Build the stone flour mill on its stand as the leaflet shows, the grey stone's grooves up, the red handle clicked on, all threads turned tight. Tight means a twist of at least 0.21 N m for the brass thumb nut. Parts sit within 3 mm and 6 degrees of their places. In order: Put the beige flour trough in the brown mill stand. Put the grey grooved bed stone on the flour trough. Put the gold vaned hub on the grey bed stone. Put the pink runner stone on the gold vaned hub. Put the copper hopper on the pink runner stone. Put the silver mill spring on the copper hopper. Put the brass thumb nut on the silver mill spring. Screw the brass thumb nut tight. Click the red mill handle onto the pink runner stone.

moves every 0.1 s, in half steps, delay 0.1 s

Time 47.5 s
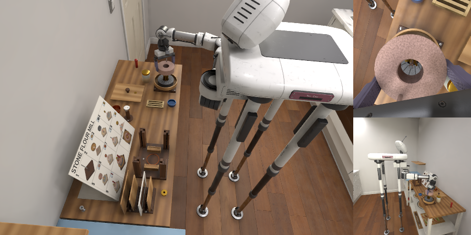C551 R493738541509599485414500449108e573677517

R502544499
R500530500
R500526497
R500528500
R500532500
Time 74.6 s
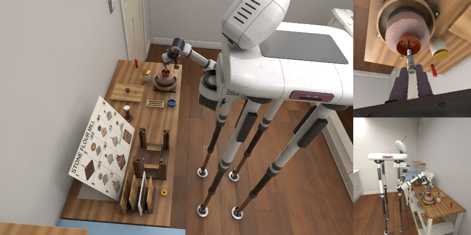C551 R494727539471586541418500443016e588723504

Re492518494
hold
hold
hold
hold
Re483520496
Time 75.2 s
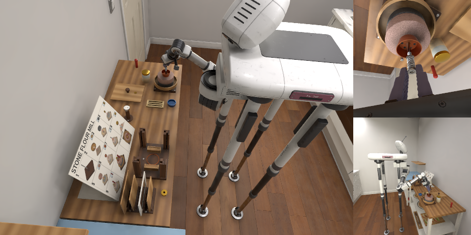C551 R494729539471586541418500443016e587726503

Re472536492
R500502500e471538490
R500514500e489522491
R500528500e504516486
R500540500e502530477
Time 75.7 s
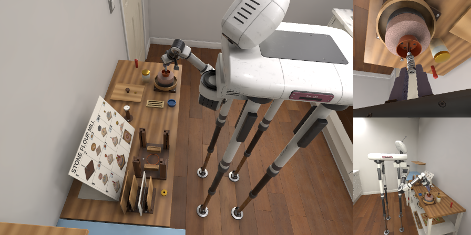C551 R494730539471586541418500443016e583733501

R500546500e490548469
R500540500e488544471
R500528500
R500514500
hold
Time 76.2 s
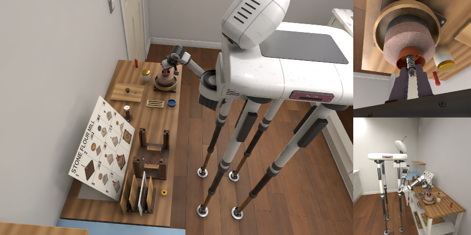C551 R494739539471586541418500443016e582741495

hold
R499502498499500498532
hold
hold
R499502498498500501500
R500500500
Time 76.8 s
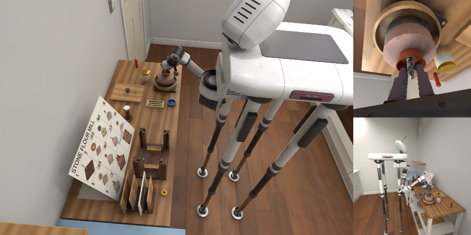C551 R494740539472587541418500443026e582741495

hold
R501492502
R500476500e505474519
R497452497e511450535
R494426490e518412553
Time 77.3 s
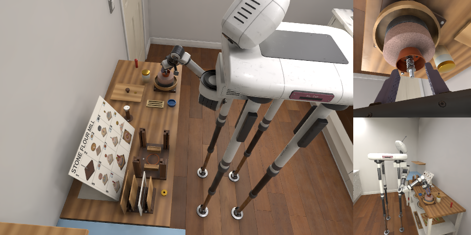C551 R494738539471587541418500443048e583740496

R483418467497496497500e517378564
R468438431490486488500e506356566
R452464399480478480500e485344563
R444482387479476478500e466340552
R445486385479478478500e448344541
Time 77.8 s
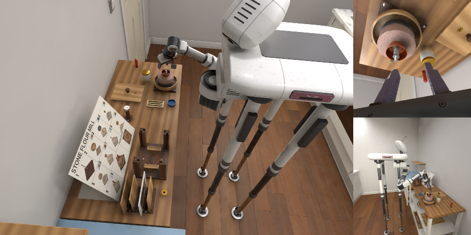C551 R486721523476592531424502435048e582700514

R446488383479478478500
R445486382478478480500
R443488383479476481500e401424516
R444486387482478481500e405398505
R451486398483480483500e402418496
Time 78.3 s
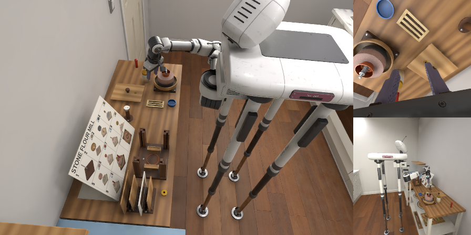C551 R474718496488599513438503422048e564681519

R457488411484482484500e408464496
R469492435487486488500e429488497
R481494459492492494500
R492496481496496498500
hold
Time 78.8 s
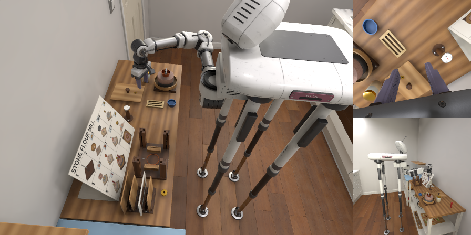C551 R464715475500600501449500414048e543670518

hold
hold
hold
R500502482500498500500
R500502456500496500500
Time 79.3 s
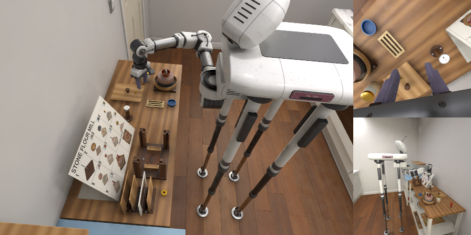C551 R464715474500600500450500414048e543670518

R498502423500492500500
R496502399500490500500
R495502382500488500500
R495502373500488500500
R497502369500488500500
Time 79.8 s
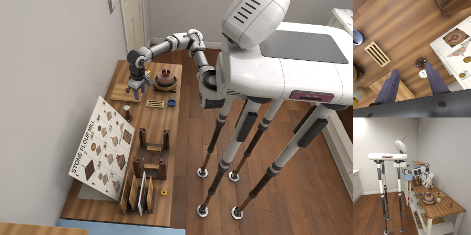C551 R463716448500600500458500409048e526666514

R499502368500486500500
R501502368499486498500
R504502368497486500500
R513502369498486501500
R522504371498486501500e410474419
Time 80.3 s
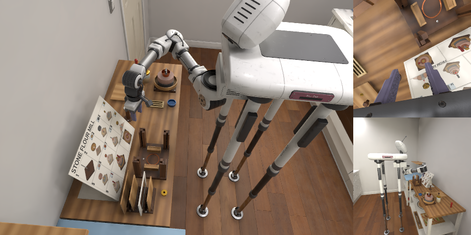C551 R464716417500600500468500405048e504662502

R531506372500486500500
R539506376500486500500
R547506379498484501500
R555506383497484500500
R562506385499484498500e433514392
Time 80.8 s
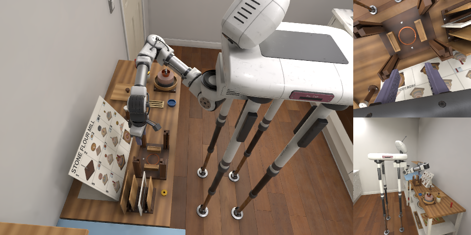C551 R475718385500600500481500402048e482656478

R568508388500486500500e436522384
R570510391498486501500e449514378
R572512393498484501500
R570528400499484498500
R562552409499486498500
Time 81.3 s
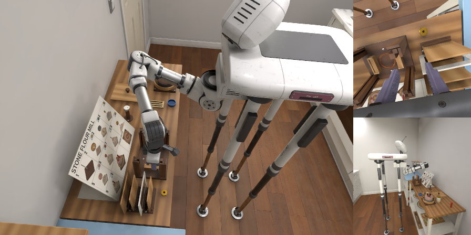C551 R493721357500600500494500400048e468658447

R542578438
R521592466
R507582489
R503558497
R501528502
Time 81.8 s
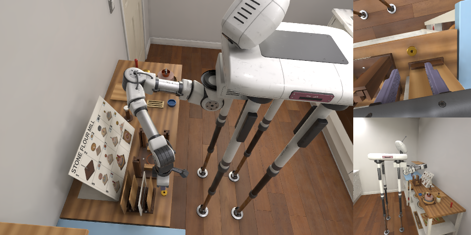C551 R501740346500600500499500400048e464665428

R501510502500498500500
R498500501
hold
R499502498
R500516500
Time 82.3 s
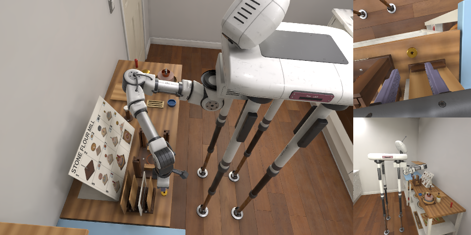C551 R501742346500600500499500400048e464667427

R502534499
R503550500
R503558500
R503560500
R504562499
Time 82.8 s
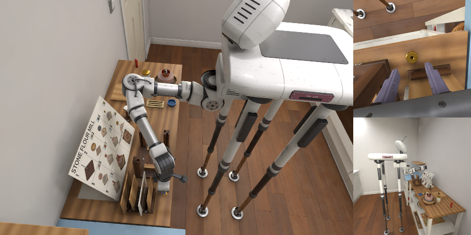C551 R501754346500600500499500400048e463673425

R502562499
R503560500
R502552499
R500540500
R500522500
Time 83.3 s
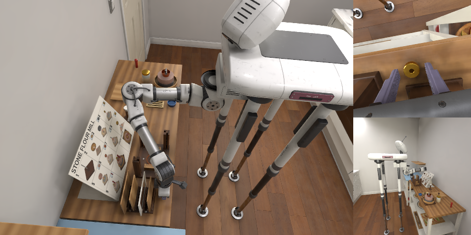C551 R502769345500600500499500400048e462681422

hold
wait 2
R499500498500500500460
R500500500500500500460
R500500500500500500460
hold
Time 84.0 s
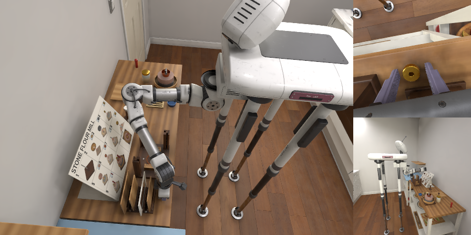C551 R502770345500600500499500400048e462682422

hold
R500500500500500500465
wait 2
R500496500
R500478500
R500454500
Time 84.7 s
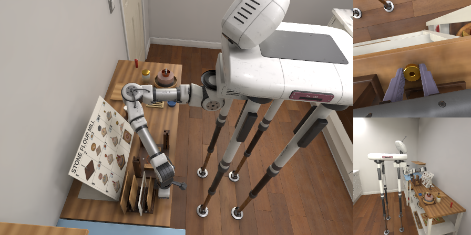C551 R502769345500600500499500400028e462681422

R500422500
R500396500
R498376501
R498368501
R497366503
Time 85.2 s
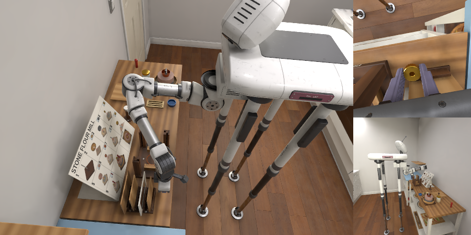C551 R502745345500600500499500400028e464666427

R493370511500502500500
R479390541500506500500
R464416575500508500500
R449452603502510499500
R442480617502512499500
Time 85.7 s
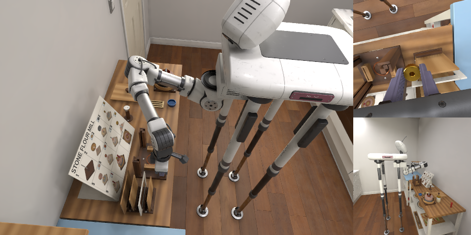C551 R497717356500600499496499400028e469656447

R441496623502514499500
R441498623500512500500
R441498623501512502500
R444498623503512500500
R448498625502512499500
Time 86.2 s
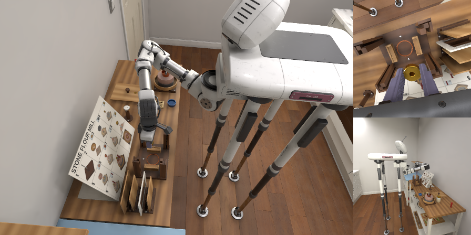C551 R481715387500600499485499401028e482661481

R454500628500512500500
R462502632501514502500
R470502632501512502500
R477502631502512499500
R484502633502512499500
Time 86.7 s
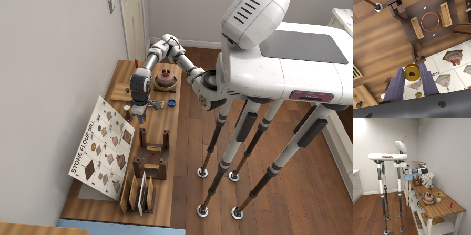C551 R470715420500600499474499403028e507670506

R496504634500512500500e627496558
R504506635501510502500e628494546
R511506634503510500500e624506539
R517508632500510500500e620504524
R524508631500510500500e625490515
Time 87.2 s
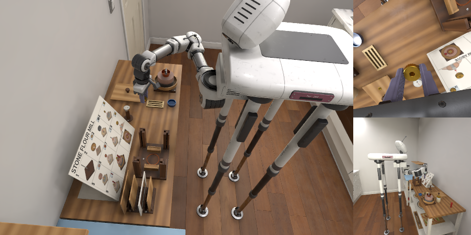C551 R470716455500600500465500406028e539672518

R531508630500510500500e616500507
R534508631502510499500
R534510631502510499500
R534510631502510499500
R534510628500508500500
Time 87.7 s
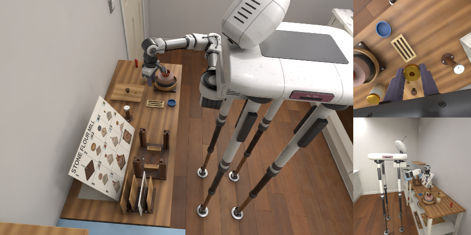C551 R478719489500600499457500410028e565675519

R534508628500508500500
R534510631501510502500
R534510631503510500500
R534512628502510499500
R531518618502508499500
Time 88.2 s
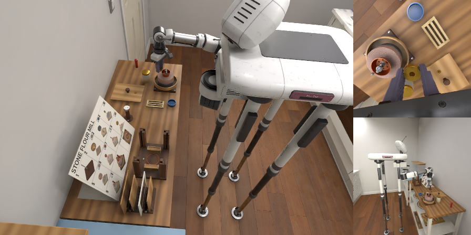C551 R486721519500600499450499413028e576679517

R525528602501508502500
R514538564
R505540527
R498528507502500499500
hold
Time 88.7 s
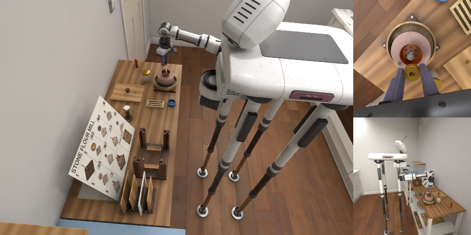C551 R492729541500600500446500416028e579683516

hold
hold
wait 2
R502500499
R505504496
R506506495
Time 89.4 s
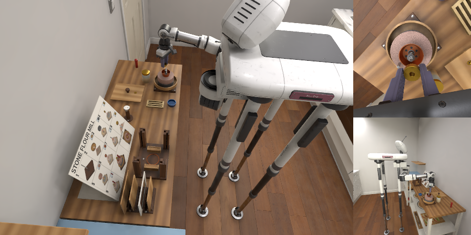C551 R492730541500600500446500416028e579684516

R506506495
R506506495
R506508495
R506508495
R506508495
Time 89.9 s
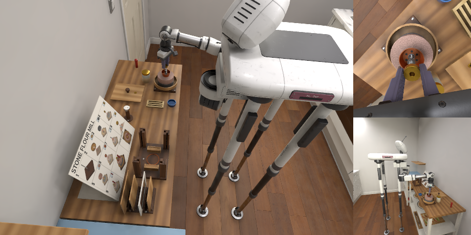C551 R493732539500600500446500416028e581685516

R505508496
R503508497
R502510499
R500510500
R500510500
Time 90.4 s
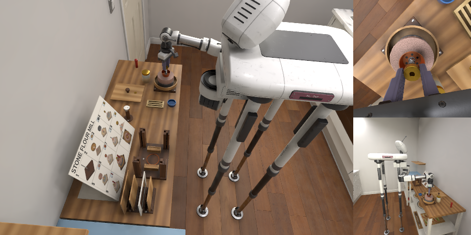C551 R494735539500600500446500416028e582686515

R500510500
R500508500
hold
hold
R499500498500502500500
R499500498500518500500
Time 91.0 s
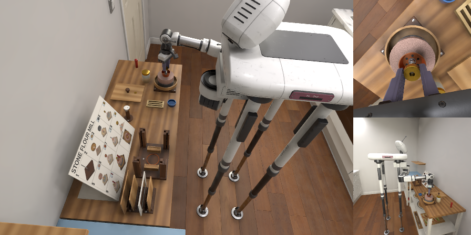C551 R494736539500600500446500416028e582687515

R499502498500540500500
R500504500500568500500
R500504500500590500500
R500504500500600500500
R500502500500602500500
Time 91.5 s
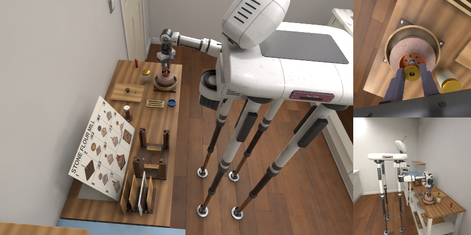C551 R494736539500600500415500447028e582686515

R500502500500602500500
R500504500500602500500
R500502500502600499500
R500502500502600499500
R500502500502602499500
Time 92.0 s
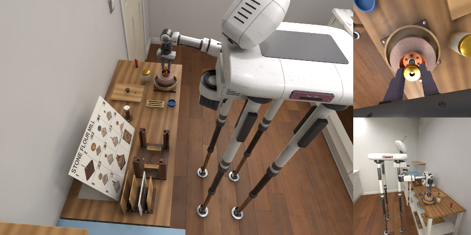C551 R494736539500600500409500541028e582685515

R500504500500602500500
R500502500500600500500
R500502500500600497500
R502502499500602497500
R502502499500602500500
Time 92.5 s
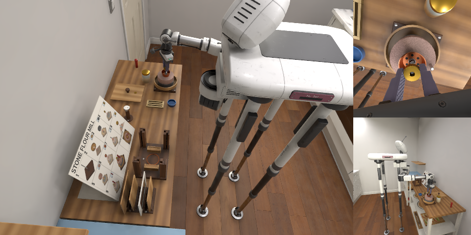C551 R494736539500600500466500594028e582684515

R502502499500600500500
R502502499499600498500
R502502499499602498500
R502504499500602497500
R502502499500600497500
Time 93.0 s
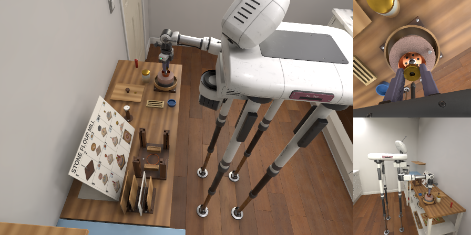C551 R494736539499600500552500585028e582682515

R500502497499600498500
R500502497500602500500
R500504497500602497500
R500502497499600498500
R500502497499600498500
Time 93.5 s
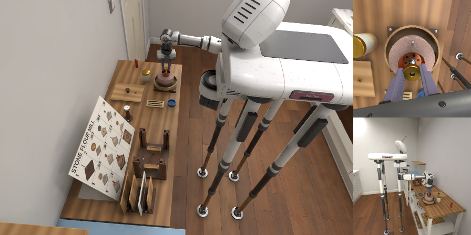C551 R494736539500600500600500503028e582679515

R500502497499600498500
R500504497499600498500
R500502497499602498500
R500502497499602498500
R500502497499600498500
